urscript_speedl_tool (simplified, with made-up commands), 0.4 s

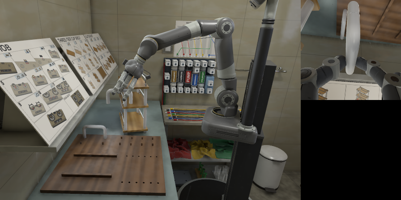R -152 313 1047, -55 83 -6, 12 1 -99, 13, tips 0 -19 176, 30 96 175, 0 17 178, -30 95 176. Camera 647, 1 33 94, 100 -3 0

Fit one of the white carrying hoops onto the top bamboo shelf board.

speedl(in_tool([0.007, -0.107, -0.205, -0.08, 0.00, -0.09]), a=5)
rq_move(255)
set_thumb([0.000, 0.000, 0.000])
set_index([0.000, -0.002, 0.003])
set_middle([0.000, 0.000, 0.000])
set_ring([0.000, 0.000, 0.000])
